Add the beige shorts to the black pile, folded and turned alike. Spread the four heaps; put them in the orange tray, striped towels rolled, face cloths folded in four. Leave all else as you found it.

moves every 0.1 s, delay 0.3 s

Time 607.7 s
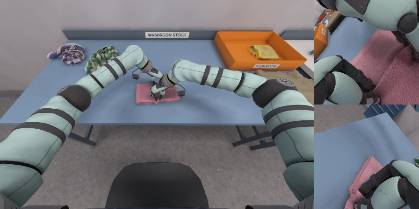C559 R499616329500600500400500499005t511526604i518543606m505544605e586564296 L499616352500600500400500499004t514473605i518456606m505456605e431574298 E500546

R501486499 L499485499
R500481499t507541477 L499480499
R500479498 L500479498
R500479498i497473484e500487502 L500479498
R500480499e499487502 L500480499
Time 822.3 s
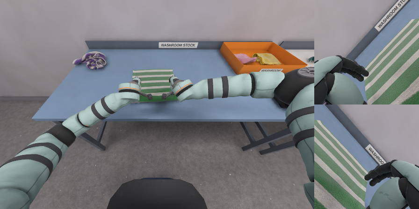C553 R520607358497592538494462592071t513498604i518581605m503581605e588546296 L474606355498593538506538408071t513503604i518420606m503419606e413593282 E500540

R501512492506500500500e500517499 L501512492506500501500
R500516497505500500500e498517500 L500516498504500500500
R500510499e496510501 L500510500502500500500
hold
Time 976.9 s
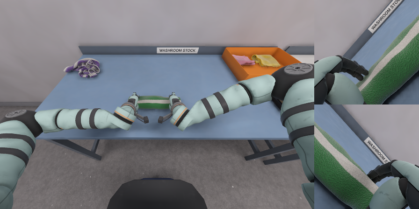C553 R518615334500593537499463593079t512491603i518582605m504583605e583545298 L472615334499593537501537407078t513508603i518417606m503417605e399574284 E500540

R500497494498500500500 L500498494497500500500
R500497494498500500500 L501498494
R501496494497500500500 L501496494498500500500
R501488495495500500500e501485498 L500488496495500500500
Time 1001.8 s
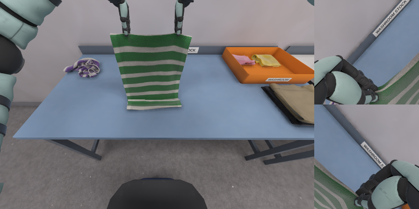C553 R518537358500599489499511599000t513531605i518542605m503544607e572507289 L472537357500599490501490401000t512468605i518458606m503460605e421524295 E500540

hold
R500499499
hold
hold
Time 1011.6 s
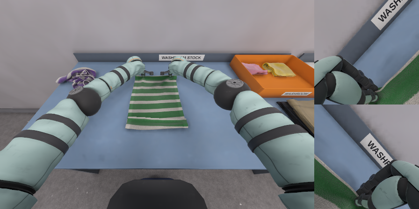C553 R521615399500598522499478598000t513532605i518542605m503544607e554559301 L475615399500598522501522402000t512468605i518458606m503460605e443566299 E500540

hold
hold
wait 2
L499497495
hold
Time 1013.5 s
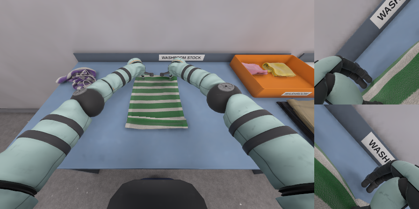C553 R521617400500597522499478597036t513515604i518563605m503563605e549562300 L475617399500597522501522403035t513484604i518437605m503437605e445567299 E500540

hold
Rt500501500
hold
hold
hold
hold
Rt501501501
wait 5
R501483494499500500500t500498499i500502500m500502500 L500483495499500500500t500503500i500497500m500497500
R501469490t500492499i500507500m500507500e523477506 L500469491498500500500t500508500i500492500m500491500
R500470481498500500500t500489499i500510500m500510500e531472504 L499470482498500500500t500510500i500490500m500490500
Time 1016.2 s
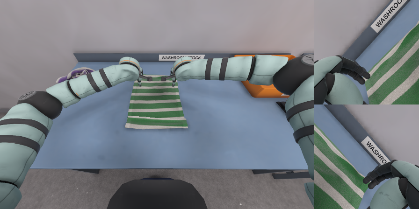C553 R522601366500599517499483599055t513506604i518573605m503573605e582539297 L476601365500599517500517401054t513494604i518427605m503427605e413565294 E500540

R500498465498500500500 L501499465
R500498465e505492496 L500499466e492498497
R500498468 L500499468498499500500
R500498480 L500498480
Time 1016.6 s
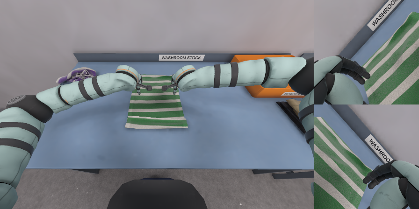C553 R522600351499599516499484599055t513506604i518573605m503573605e588537295 L476600350500599516500516401054t513494604i518427605m503427605e407566291 E500540

R500499493499500499500
R500499499
hold
L500499498
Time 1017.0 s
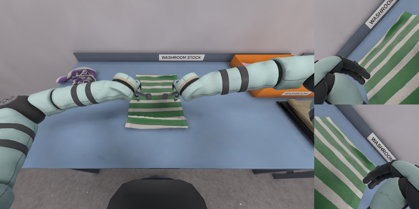C553 R522600340499599515499485599055t513506604i518573605m503573605e591534293 L476599340500599515501515401054t513494604i518427605m503427605e403565290 E500540

hold
B496500500
B484500500
B468500501
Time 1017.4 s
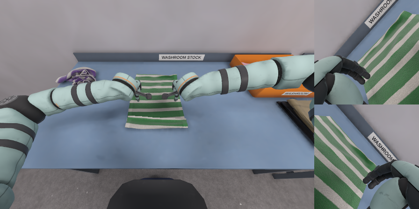C553 R522600340500599514499486599055t513506604i518573605m503573605e590534293 L476600340500599514501514401054t513494604i518427605m503427605e404565290 E500540

B456499501
B452499501
B454499501
B464500501
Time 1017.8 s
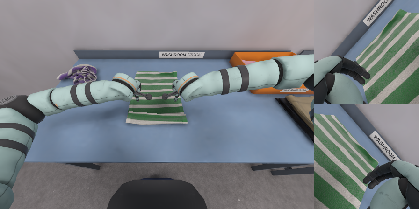C554 R522600339500599514499486599055t513506604i518573605m503573605e591533293 L476600338500599513501513401054t513494604i518427605m503427605e403564290 E500540

B480500500
hold
hold
hold
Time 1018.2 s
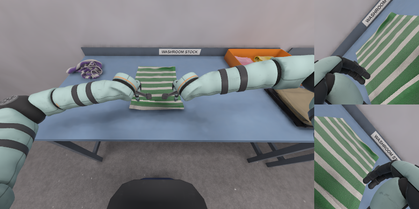C553 R522599342500599515499485599055t513506604i518573605m503573605e590534296 L476599341500599515501515401054t513494604i518427605m503427605e403565293 E500540

hold
hold
hold
hold
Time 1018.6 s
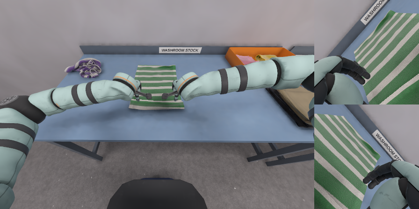C553 R522600340500599514499486599055t513506604i518573605m503573605e590534292 L476600339500599514501514401054t513494604i518427605m503427605e404565289 E500540

hold
hold
hold
R499503493 L499503495
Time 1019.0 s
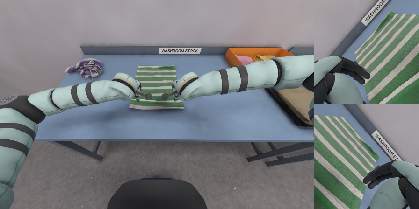C553 R522600341500599514499486599055t513506604i518573605m503573605e590534293 L476600340500599514501514401054t513494604i518427605m503427605e404565290 E500540

R498509488500499500500 L498509492
R498511487499499500500 L498512491499499500500
R498511488 L498512492
R498511488499499500500 L498511492
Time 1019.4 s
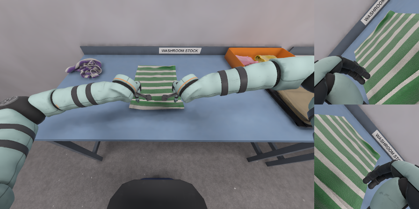C553 R521601339500599514499486599055t513506604i518573605m503573605e590534293 L475601339500599514501514401054t513494604i518427605m503427605e403565290 E500540

R498511487 L498511492
R498511488 L498511491499499500500
R498512488 L498511492
R498515491500499500500 L499514494
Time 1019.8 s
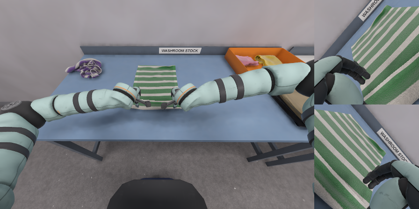C553 R521607334500599513498487599055t513506604i518573605m503573605e590537294 L474607335500599513502513401054t513494604i518427605m503427605e402569288 E500540

R500517494 L500516496
R500513497 L500513498
R500507499 L500508499
R500503499 L500503498
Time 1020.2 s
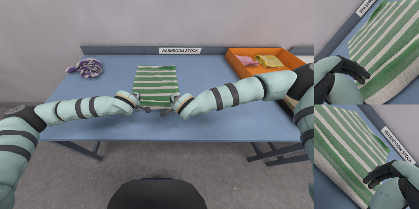C553 R520614330500599513497487599055t513506604i518573605m503573605e589542295 L474614333500599512503512401054t513494604i518427605m503427605e401572286 E500540

hold
hold
hold
hold
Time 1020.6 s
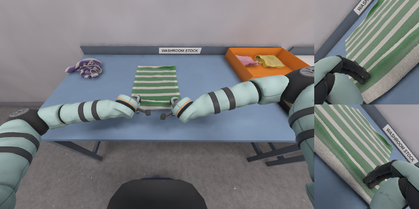C553 R520617329500599513497487599055t513506604i518573605m503573605e589545295 L474617332500599512503512401054t513494604i518427605m503427605e401575285 E500540

L500499500
L501499501
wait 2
Rt500503500i500498500m500498500 L500499499t500498500i500501500m500502500
R500498500t500507500i500495500m500495500 Lt500494500i500505500m500505500
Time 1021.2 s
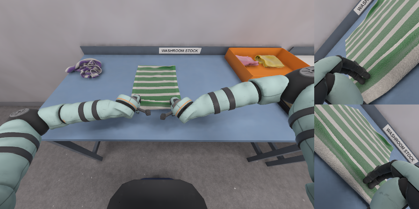C553 R520617329500599513497487599055t513506604i518573605m503573605e589546295 L474617333500599512503512401054t513494604i518427605m503427605e402575285 E500540

L500499498501500500500
Rt499506500i500495500m500495500 Lt500495500i500505500m500505500
R500499500501500500500t499504500i500495500m500495500 L500498497501500500500t500496500i500505500m500505500
R500499500502500500500t500504500i500495500m500495500 L500498497502500500500t500496500i500505500m500505500
R500498500502500500500i500495500m500495500 Lt500496500i500505500m500505500
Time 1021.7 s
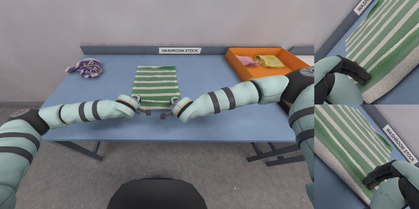C553 R520617330500599513497487599046t513510604i518569605m503569605e589545295 L474618333500599513503513401047t513490605i518431605m503431605e402575285 E500540

R500498499502500500500t500504500i500495500m500495500 L501498498502500500500t500496500i500505500m500505500
R500499499503500500500i500495500m500495500 L501498497503500500500t500496500i500505500m500505500
R500499500503500500500t500503500i500495500m500495500e498500501 L500499497503500500500t500496500i500506500m500505500
R500498500503500500500t500503500i500495500m500495500 L500499498503500501500t500496500i500506500m500505500
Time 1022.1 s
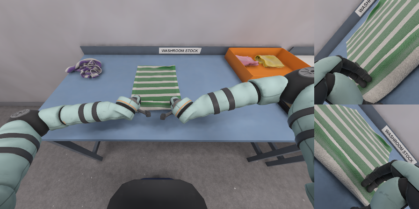C553 R520617330500599514497486599038t513514604i518564605m503564605e589546295 L474617332500599515503515401039t513486605i518435605m503435605e401576285 E500540

R500498500503500500500t500503500i500494500m500495500 L500499498503500501500t500496500i500506500m500506500
R500499499503500501500t500504500i500494500m500495500 L500499497503500500500t500496500i500506500m500506500
R500499499504500501500i500494500m500495500 L500499497504500500500t500495500i500506500m500506500
R501498500505500500500t500504500i500494500m500495500 L500498498504500500500t500495500i500506500m500506500
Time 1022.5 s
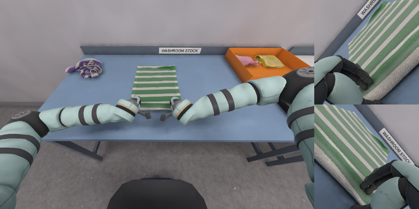C553 R520617331500598519497481598028t513518604i518558605m504558605e588546296 L474617332499598519503519402027t513482605i518442606m503442606e401577284 E500540

R501499499504500500500t500504500i500494500m500495500 L500498497504500500500t500495500i500506500m500506500
R500499499504500500500i500494500m500495500 L500499497505500500500t500495500i500507500m500506500e500501500
R500499499505500500500t500504500i500493499m500494499 L501499497505500500500t500495500i500507500m500507500
R500499500506500500500t500505500i500492499m500494500 L500499498505500500500t500494500i500507499m500507499
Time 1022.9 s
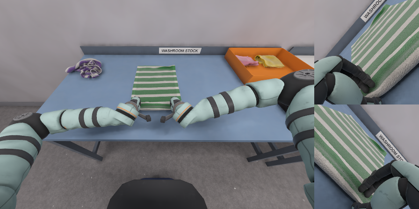C553 R520617331499597525497475597018t513522604i518551606m504552605e588548296 L474617331499597524503524403016t513477605i518449606m503448606e401578284 E500540

R500499500505500500500i500493499m500495500 L500499498505500500500t499494500i500508498m500507499
R499499499503500500500t500505500i500493499m500495500 Lt500493500m500508499
Rt500506500i500494498m500494500 L500499498501500500500t500495498i499503499m500504498
R500499499t500506500m500494500 Lt501479493i498512495m501509496
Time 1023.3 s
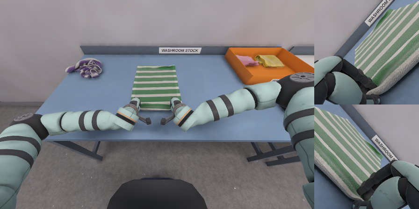C553 R520617331499595532497468595009t513525605i518545606m504546605e588550296 L474617331499595532503532405006t513473605i518455606m503454607e401579283 E500540

Rt500507500m500495499 Lt504465483i496522489m501514492
Rt501517494i498490496m501493496 Lt506456475i496527483m502517490
Rt503532485i496480490m501488492
Rt506542475i495473483m502483489
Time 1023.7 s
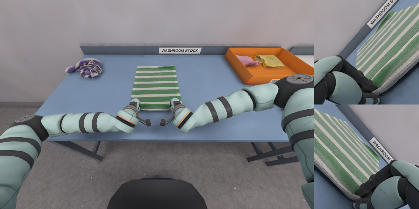C553 R520617331499594534497466594003t513527605i519542605m503542607e588551296 L474617330499594534503534406003t513473606i518458605m503456607e401580283 E500540

Ri495474483
hold
hold
R501497501496500500500 L500497501496499500500
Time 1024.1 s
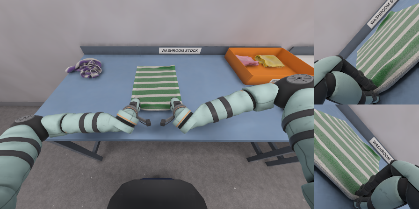C553 R520617332499594534497466594000t513529605i518540605m504540606e588551296 L474617331499594534503534406000t513470606i518458605m503458606e401580283 E500540

R501494504490501500500m502485491e499483500 L500494503490499500500
R500491505487501500500 L500491504487500500500m502515491
R500489505487500500500 L500490503487500500500
R500491505488499500500 L500491503488500499500
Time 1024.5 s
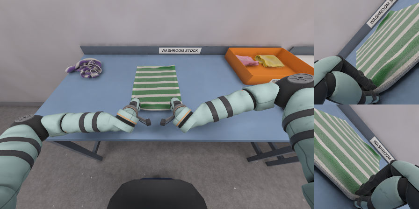C553 R520617332499595532497468595000t513530605i518541605m503539606e589550296 L474617331499595532503532405000t513470605i518458605m503459606e401579283 E500540

R500493505489500499500 L500492505489500499500
R500494505489500499500 L500494505489500500500
R499494505489500500500 L500495505489500500500
R500495505489500500500 L500495506489500500500
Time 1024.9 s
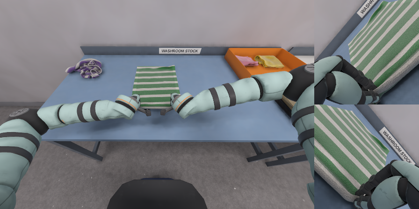C553 R520614334499599513497487599000t513529605i518541605m503539606e589542295 L474614332500599513503513401000t513470606i518458605m503460606e402574286 E500540

R500495506490500500500 L500494506490501499500t505458474
R500496506490500500500 L500496506490501499500
R500497506490500500500 L500497506490500500500
R500497507490500499500 L500498507490500500500
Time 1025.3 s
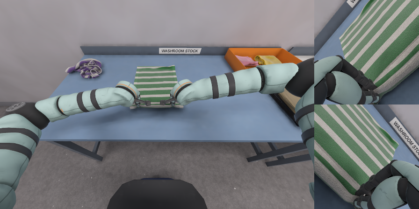C553 R520612336500600496497504600000t513529605i518540605m503539606e587539295 L474613334500600496503496400000t513470606i518458605m503460606e403570288 E500540

R500498508490500499500 L500497508490500500500
R500498507490500500500 L500498507489500500500
R500498507489500500500 L500498507490500500500
R500499508489500500500 L500499507490500500500
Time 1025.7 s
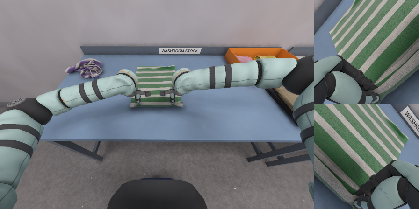C553 R520612339501598480497520598000t513529605i518540605m503539606e585538296 L474612337501598480503480402000t513470606i518458605m503460606e406567291 E500540

R500501509489500500500 L499501509488500499500
R500502510488500499500 L499501510488500499500
R500502510488500499500 L500502510488500500500
R500502508490500500500 L500502509490500500500
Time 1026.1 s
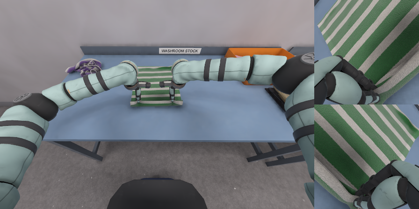C553 R519611342501593464497536593000t513529605i518540605m503538606e581539298 L474612340501593464503464407000t513470606i518458605m503460606e411565293 E500540

R500502506493500500500 L500502506493500500500
R500502505495500500500 L499502505495500500500
R500502505495500500500 L500502505496500500500
R500501503 L500501503497500500500
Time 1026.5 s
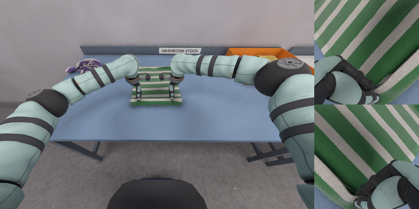C553 R519613346502585447497553585000t513529605i518540605m503538605e573544300 L474613344502585447502447415000t513470606i518459605m503460606e418564296 E500540

hold
hold
hold
hold
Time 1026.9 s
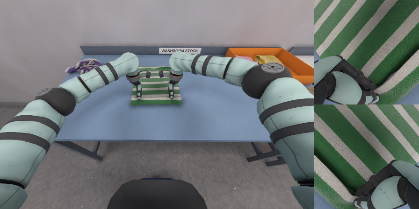C553 R519614349502581441497559581000t513529605i518540605m503538605e569547301 L474614347502581441502441419000t513470606i518459605m503460605e423564298 E500540

R501495496504500500500 L500495496504500501500
R501491493507500500500 L500491493508500501500
R501489491509500500500 L500489491509500500500
R500490490509500500500 L500490490509500500500
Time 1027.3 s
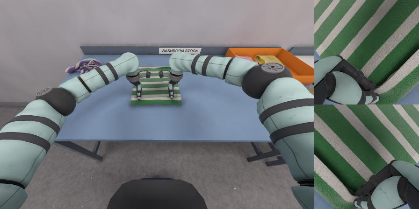C553 R519614349502581442497558581000t513529605i518540605m503538605e569547301 L474614347502581441502441419000t513470606i518459605m503460605e423564298 E500540

R500492490509500500500e510488497 L500491490508500500500
R501493490509500500500 L500493490508500500500
R501493489508500500500 L500494489509500500500
R500494489507500501500 L500494489508500500500
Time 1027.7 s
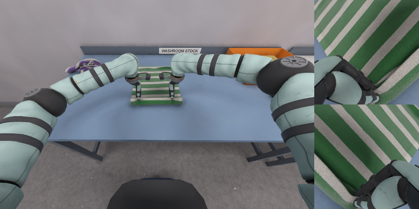C553 R519611346502588453497547588000t513530605i518540605m503538605e576541300 L473611344501588453503453412000t513470605i518459605m503460606e416563296 E500540

R500496493505500501500 L501495493504500500500
hold
L500499499500500500500
L500499499
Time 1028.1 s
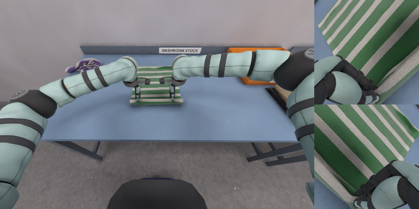C553 R519608342501594465497535593000t513530605i518540605m503538606e581536297 L474609340501594465503465406000t513470605i518458605m503460606e410563293 E500540

hold
hold
hold
R501498498
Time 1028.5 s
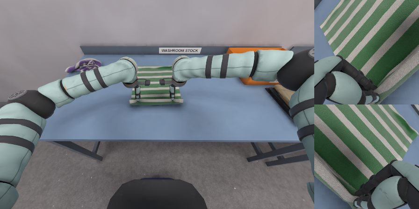C553 R519608341501594466497534594000t513530605i518540605m503538606e581536297 L474609340501594466503466406000t513470605i518458605m503460606e410563293 E500540

hold
hold
hold
R500499502497500499500 L500499503497500500500
R500499506494500499500 L500500507494500500500
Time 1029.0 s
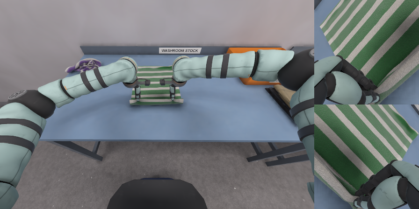C553 R520608341501594466497534594000t513530605i518540605m503538606e582536297 L474608340501594466503466406000t513470605i518458605m503460606e410563293 E500540

R500500508493500500500 L500500508494500500500
R500500508494500500500 L499500508494500500500
R500501507494500500500 L499501507494500500500
R500503506494500500500 L500502506494500500500
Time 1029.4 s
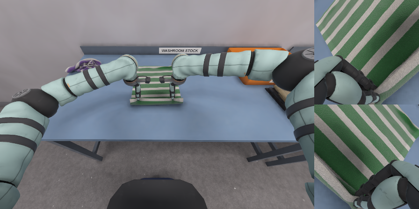C553 R520608343502592460497540592000t513530605i518540605m503538606e580536298 L474609342501592460503460408000t513470605i518458605m503460606e412562294 E500540

R500503506494500500500 L500503505494500500500
R500503506494500500500 L500503506494500500500
R500504505495500500500 L500504505495500500500
R500505503495500500500 L500505503496500499500
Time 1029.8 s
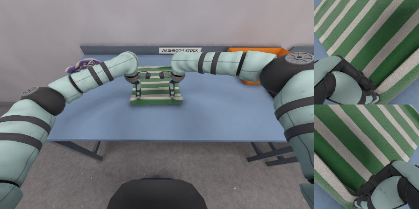C553 R519610346502587451497549587000t513530605i518540605m503538606e575540299 L474610345501587451503451413000t513470605i518458605m503460606e416562296 E500540

R500505502496500500500 L500505502496500500500
R500504502497500500500 L500504502496500500500
R500502501498500500500
hold
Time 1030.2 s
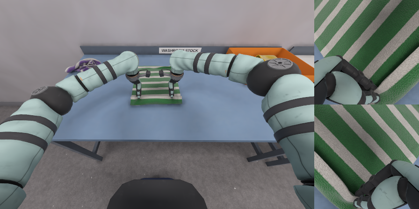C553 R519612349502582443497557582000t513530605i518540605m503538605e570544301 L473613347502583444502444417000t513470605i518459605m503460605e421563297 E500540

hold
L499499498
L500499499
R500499500502500500500 L500499501501500500500
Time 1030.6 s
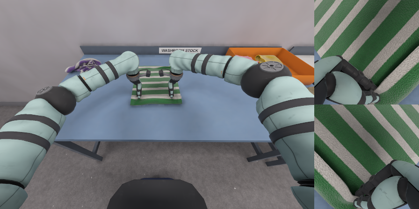C553 R519613349502581441497559581000t513530605i518540605m503538605e568546301 L474614348502581442502442419000t513470605i518459605m503460605e423564298 E500540

R500500502504500500500 L500499502503500500500
R501500502504500500500 L500500502505500500500
R500500502504500500500 L500500503505500500500
R500499501503500500500
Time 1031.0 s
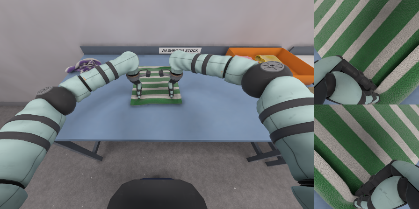C553 R519614350502582443497557582000t513530605i518540605m503538605e568546301 L473614348502582443502443418000t513470605i518459605m503460605e424564298 E500540

hold
hold
hold
hold
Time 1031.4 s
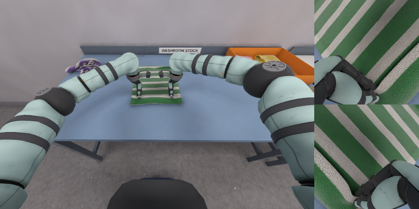C553 R519614351502585447497553585000t513530605i518540605m503538606e569546301 L474614350502585447502447415000t513470605i518459605m503460606e423564297 E500540

hold
L499499498
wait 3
R501499498501500500500t505536480i496478487m501490493 L500498498501500500500t504463479i496523486m501510493
R501499498502500500500t502517492i499496497m500505499 L500498498502500500500t501482491i499505496m500496498
R500497499503500500500t500492499i500518501m500524502 L500498499503500501500t500508499i500483501m500479501
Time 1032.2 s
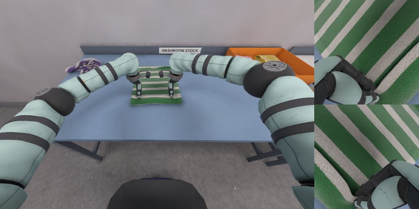C553 R519614351502585447497553585000t513530605i518540605m503538606e569546301 L473615350502585447502447415000t513470605i518459605m503460606e422564297 E500540

R500497499504500500500t500482500i500525501m500524501 L500497499505500500500t499518499i500478500m500477500
R500497499506500500500t500478500i499525499m500521499 L500496499506500500500t499522500i499476499m501479500
R500496499507500500500t500484500i499516499m500512498 L500496499506500500500t499516500i499484499m500487499
R500496500507500500500t500494500i499506499m500506499 L500496499507500500500t500506500i499494500m500494500
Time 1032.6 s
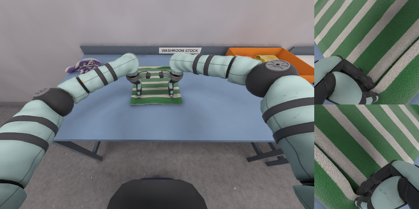C553 R519614351501587450497550587007t513529604i518548605m503550606e570545301 L473614350501587450503450413007t513470604i518451606m503449606e421564297 E500540

R500496500507500500500i500501500 L501496500507500500500m500498500
R500495500508500500500t500501500 L500496500507500500500
R500495500508500501500i500499500e505493498 L500495500509500500500
R500494499509500501500 L500494499510500500500
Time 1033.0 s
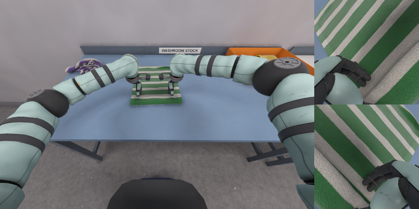C553 R519613352502591459497541591044t513511604i517568605m503567605e573543300 L473614350501591459503459409044t512489604i517432605m503433605e418565296 E500540

R500493498511500500500 L500493498511500500500
R500493497511500500500 L500492498511500501500
R501492497512500500500 L500492497511500501500
R501490495513500500500 L500491495513500500500
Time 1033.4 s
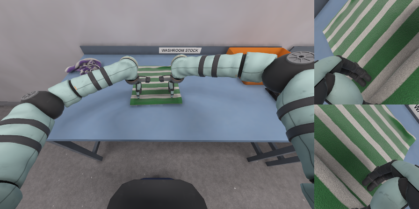C553 R519612353501596472497528596043t513512604i518567605m503567605e576539299 L473612351501596473503473404043t513488604i517433606m504433605e414565295 E500540

R501490492514500501500 L501490492514500500500
R500492490514500501500 L501491490513500500500
R500494490512500500500 L501494489512500500500
R501496490511500500500 L500496490511500501500
